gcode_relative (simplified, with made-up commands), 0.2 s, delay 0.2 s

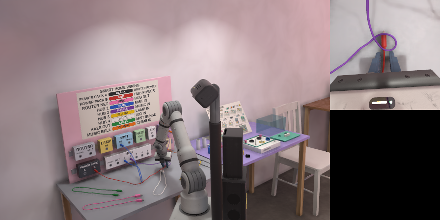R 351 -477 777, 1 -44 -90, -100 -2 0, 20. Base. Camera -231 1455 1691, 27 -93 -25, -96 -26 -6

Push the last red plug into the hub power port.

G91 G1 X0.4 Y-10.4 Z0.8
